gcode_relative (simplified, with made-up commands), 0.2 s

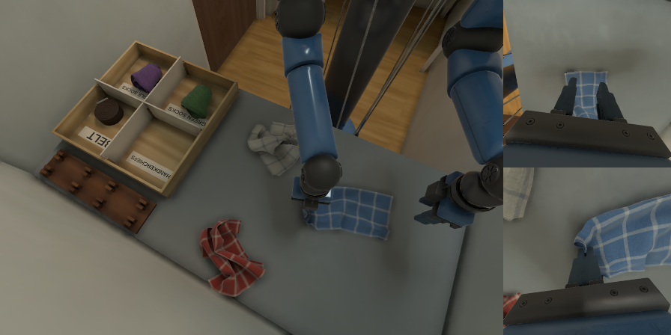R 448 68 30, -1 3 -100, -35 94 3, 2. L 371 312 141, 0 0 -100, 100 3 0, 36. Base. Camera 665 47 731, -31 -22 -93, -49 87 -4

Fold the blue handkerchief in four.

T1 G91 G1 X-0.3 Y1.4 Z9.2 A-0.8 B0.0 C0.0 S0.5
